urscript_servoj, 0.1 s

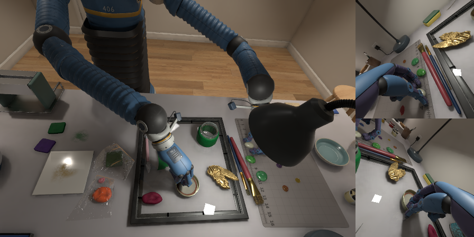R joints 91 -14 -87 41 -110 45 -162, 920 383 773, 8 7 -99, 73 67 10, 1, tips 14 33 144, 23 48 142, 6 49 142, -9 35 58. L joints 44 61 -23 91 45 -76 36, 784 662 768, -2 -2 -100, -91 -41 2, 35, tips 15 -17 144, 24 -66 142, 6 -67 142, -8 -32 70. Torso joints 237. Camera 1149 332 1358, -63 6 -77, 1 100 7
servoj([1.5882, -0.2435, -1.5255, 0.7171, -1.9196, 0.7935, -2.8339]) # right
rq_move(253) # right
set_thumb([0.014, 0.033, 0.144]) # right
set_index([0.023, 0.048, 0.142]) # right
set_middle([0.006, 0.049, 0.142]) # right
set_ring([-0.009, 0.035, 0.058]) # right
servoj([0.7760, 1.0647, -0.4015, 1.5807, 0.7918, -1.3275, 0.6248]) # left
rq_move(179) # left
set_thumb([0.015, -0.017, 0.144]) # left
set_index([0.024, -0.066, 0.142]) # left
set_middle([0.006, -0.067, 0.142]) # left
set_ring([-0.008, -0.032, 0.070]) # left
set_torso([0.237])

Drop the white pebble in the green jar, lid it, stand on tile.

servoj([1.5884, -0.2447, -1.5254, 0.7153, -1.9189, 0.7947, -2.8350]) # right
rq_move(255) # right
set_thumb([0.016, 0.049, 0.143]) # right
set_index([0.021, 0.038, 0.138]) # right
set_middle([0.006, 0.042, 0.138]) # right
set_ring([-0.010, 0.035, 0.058]) # right
servoj([0.7798, 1.0781, -0.3991, 1.5473, 0.9374, -1.2608, 0.3744]) # left
rq_move(191) # left
set_thumb([0.015, -0.020, 0.144]) # left
set_index([0.024, -0.063, 0.142]) # left
set_middle([0.006, -0.066, 0.142]) # left
